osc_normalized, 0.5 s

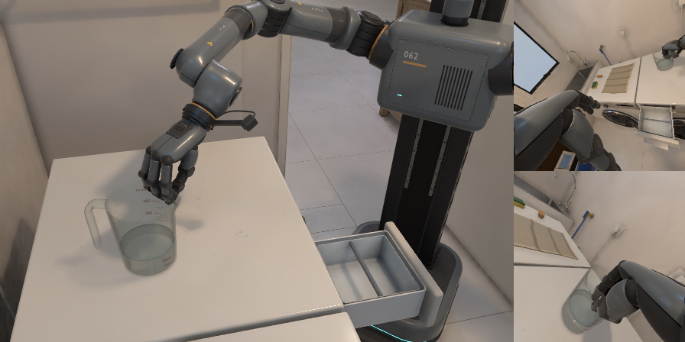R 800 -289 238, 29 -4 -95, 95 -14 30, 0, tips 17 39 123, 24 54 125, 6 52 125, -13 57 120. L 472 187 548, 0 0 -100, -100 0 0, 96, tips 17 13 122, 29 -106 123, 6 -107 125, -18 -107 121. Camera 1290 203 760, -70 -43 -57, -53 85 1

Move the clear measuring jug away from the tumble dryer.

[0.003, 0.002, -0.011, 0.000, 0.000, 0.000, 0.98, -0.031, -0.220, 0.115, 0.013, 0.159, 0.076, 0.000, 0.089, 0.045, 0.001, 0.037, 0.010, 0.000, 0.000, 0.000, 0.000, 0.000, 0.000, -1.00, 0.000, 0.000, 0.000, 0.000, 0.000, 0.000, 0.000, 0.000, 0.000, 0.000, 0.000, 0.000]
